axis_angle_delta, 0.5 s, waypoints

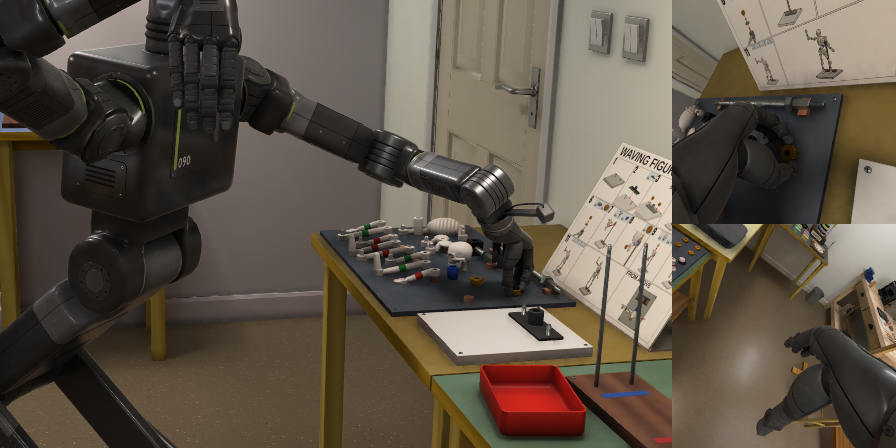R 407 -458 429, 0 0 -100, 50 -86 0, 96, tips 15 -12 123, 21 106 124, 4 106 125, -13 107 122, -28 104 102. L 542 356 17, 0 0 -100, -17 -99 0, 20, tips 15 -29 125, 24 -64 126, 6 -64 126, -10 -40 66, -22 -39 59. Base. Camera 1025 -1500 617, -40 88 -25, 91 42 3

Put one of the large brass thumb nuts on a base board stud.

right position: 0.0 -0.1 -0.1; rotation: -0.78 0.11 0.62 0.5
left position: 0.0 0.0 -0.1; gripper: 0.3; thumb: 0.1 -1.4 -0.5; index: -0.1 0.6 -0.2; middle: 0.0 0.5 -0.3; ring: 0.0 0.0 -0.4; little: 0.1 0.0 -0.3
base: 0.0 0.0 0.0
